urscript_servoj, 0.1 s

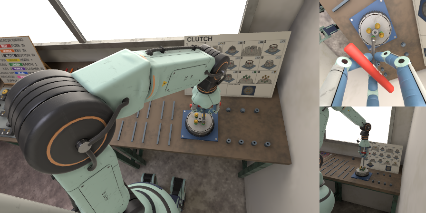R joints 35 6 112 7 55 20, 327 -230 212, 0 0 -100, 52 -85 0, 5, tips 0 -9 146, 11 6 146, -8 5 146. Torso joints 236. Base. Camera 21 -212 810, 45 23 -87, 15 -97 -18
servoj([0.6130, 0.0988, 1.9570, 0.1146, 0.9522, 0.3453])
rq_move(247)
set_thumb([0.000, -0.009, 0.146])
set_index([0.011, 0.006, 0.146])
set_middle([-0.008, 0.005, 0.146])
set_torso([0.236])
set_base([0.000, 0.000, 0.0000])

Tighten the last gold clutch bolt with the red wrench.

servoj([0.6098, 0.1007, 1.9538, 0.1142, 0.9541, 0.8373])
rq_move(255)
set_thumb([0.001, -0.001, 0.141])
set_index([-0.004, -0.001, 0.138])
set_middle([0.005, 0.000, 0.138])
